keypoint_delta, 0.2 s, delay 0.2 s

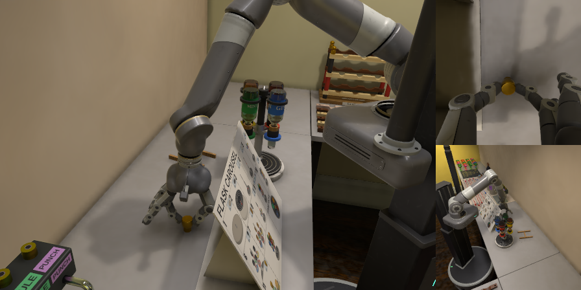R -62 615 734, -4 100 1, -99 -4 11, 24, tips 0 -25 175, 30 104 172, 0 22 177, -30 104 172. Base. Camera 660, 2 47 88, 100 -3 0

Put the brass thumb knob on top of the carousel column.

R500463503485499503515500499t500522491i500493503m500466484r500491505 B500500500
